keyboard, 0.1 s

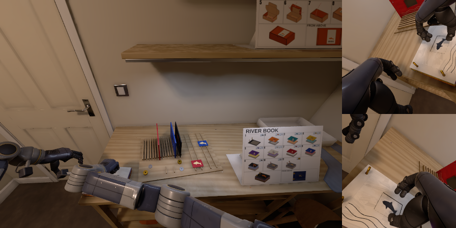R -306 593 317, -4 100 1, 2 -1 100, 42, tips 15 19 124, 24 75 125, 7 76 125, -10 40 66, -22 39 59. L -484 548 332, 0 100 0, -61 0 -79, 64, tips 15 -7 125, 24 -86 125, 6 -86 125, -10 -41 66, -21 -39 60. Base. Camera 665, 0 57 82, 100 0 0

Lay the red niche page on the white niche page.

R> d16 r8 w4 e1 j1 x5 thumb 0 5 0 index 0 -2 0 middle 0 -4 0 L> d18 r11 w8 i1 e2 x4 thumb 0 -3 0 index 0 4 0 middle 0 4 0
